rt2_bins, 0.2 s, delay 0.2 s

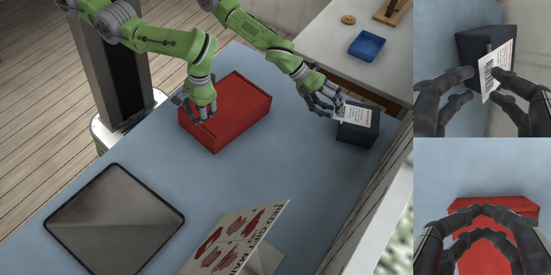R 578 -129 135, 0 0 -100, -100 1 0, 0, tips 19 -7 147, 18 5 146, -18 6 147, -18 -6 147. L 808 233 80, 78 26 -57, 54 18 82, 20, tips 18 18 147, 18 -18 147, -18 -18 147, -18 18 147. Base. Camera 1102 -607 976, -43 42 -80, 69 73 1

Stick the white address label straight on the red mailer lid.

0 128 128 128 128 128 128 255 128 127 128 128 128 128 128 129 128 128 127 128 128 128 128 128 128 128 214 128 128 128 128 128 128 128 128 128 128 128 128 128 128 128
